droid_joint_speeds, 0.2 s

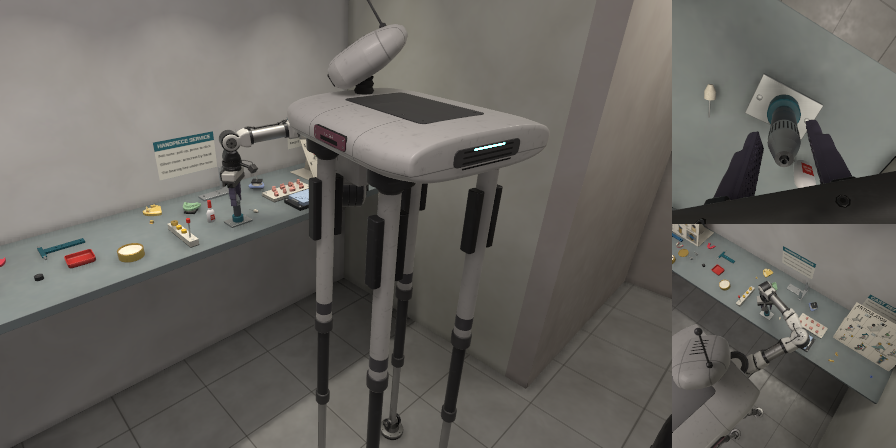R joints 27 107 -89 109 106 -85 30, 648 224 941, -1 0 -100, -79 62 0, 43. Torso joints 601. Base. Camera -812 691 1595, 76 -47 -45, -52 -85 1

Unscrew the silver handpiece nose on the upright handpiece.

[0.00, 0.00, 0.00, 0.00, 0.00, 0.00, 0.00, 0.98, 0.000, 0.000, 0.000, 0.00]
